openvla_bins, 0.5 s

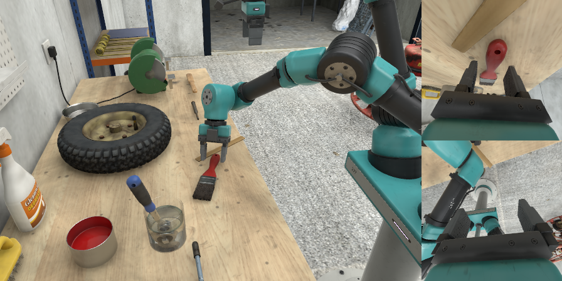R 127 -321 948, 3 85 52, -8 -52 85, 94. L 8 53 978, -6 99 14, 97 9 -21, 53. Camera 592, -3 -85 -52

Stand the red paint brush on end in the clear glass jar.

128 128 128 128 128 128 255 127 138 128 128 126 127 144
